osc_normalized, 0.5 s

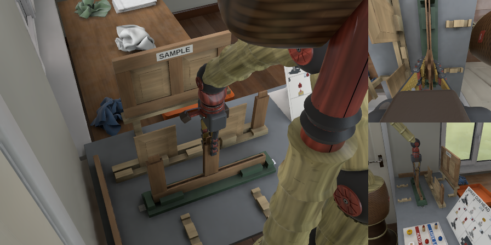R 480 84 1005, 0 -1 -100, -100 -7 0, 18. Camera -162 338 1841, 67 -18 -72, -29 -95 -4

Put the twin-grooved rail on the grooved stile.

[-0.003, -0.005, -0.062, 0.000, 0.000, 0.000, 0.98]
